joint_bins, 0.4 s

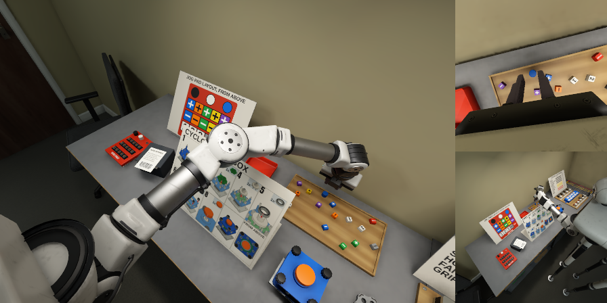R joints -1 104 119 58 78 62 -55, 921 -270 95, 33 -1 -94, 0 -100 1, 28. Torso joints 684. Base. Camera 341 -230 727, 53 42 -74, 64 -77 2

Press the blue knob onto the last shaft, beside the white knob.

132 115 140 124 131 113 124 65 128 128 128 128
